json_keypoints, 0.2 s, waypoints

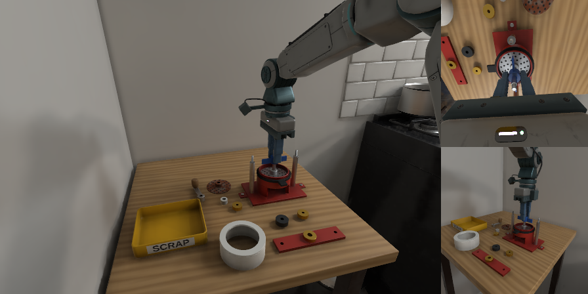R 625 -105 117, -1 -1 -100, 100 2 -1, 23. Camera 93 159 407, 90 -18 -41, -22 -98 -4
{"arm": {"points": [626.0, -103.8, 237.0, 603.9, -105.1, 117.1, 646.7, -104.4, 116.9]}}

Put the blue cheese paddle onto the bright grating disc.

{"arm": {"points": [626.1, -104.8, 212.0, 608.8, -105.1, 92.2, 641.7, -104.6, 91.9]}}
